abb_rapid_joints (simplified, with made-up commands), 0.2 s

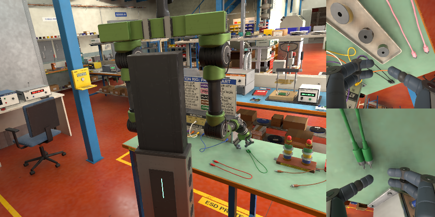R joints 16 -5 84 -33 -47 -104, 485 -358 12, 26 9 -96, -34 94 0, 27, tips 0 -23 130, 12 21 130, -12 21 130. L joints -12 -6 102 -42 -107 -55, 441 239 111, 25 12 -96, -42 91 0, 27, tips 0 22 129, 12 -21 131, -12 -22 131. Torso joints 816. Base. Camera -1006 -353 838, 88 33 -33, 32 -94 -9
T_ROB_R: MoveAbsJ [15.7,-4.8,83.6,-33.4,-47.4,-103.6], v10, fine, tool0;
T_ROB_R: g_MoveTo 26.8;
T_ROB_R: Set_thumb [0.0,-22.6,129.5];
T_ROB_R: Set_index [11.5,21.2,130.0];
T_ROB_R: Set_middle [-11.5,21.4,130.3];
T_ROB_L: MoveAbsJ [-12.2,-6.3,101.7,-42.1,-106.6,-55.1], v10, fine, tool0;
T_ROB_L: g_MoveTo 26.6;
T_ROB_L: Set_thumb [0.0,22.5,129.4];
T_ROB_L: Set_index [11.5,-20.9,130.9];
T_ROB_L: Set_middle [-11.5,-21.6,130.5];
Set_torso [816.0];
Set_base [0.0,0.0,0.0];

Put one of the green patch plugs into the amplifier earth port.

T_ROB_R: MoveAbsJ [15.9,-4.4,81.0,-34.3,-45.0,-102.2], v60, fine, tool0;
T_ROB_R: g_MoveTo 26.6;
T_ROB_R: Set_thumb [0.0,-22.4,129.4];
T_ROB_R: Set_index [11.5,22.0,130.4];
T_ROB_R: Set_middle [-11.5,21.6,130.5];
T_ROB_L: g_MoveTo 26.8;
T_ROB_L: Set_thumb [0.0,22.2,129.3];
T_ROB_L: Set_index [11.5,-21.3,131.1];
T_ROB_L: Set_middle [-11.5,-21.6,130.6];
Set_base [0.2,0.0,0.0];
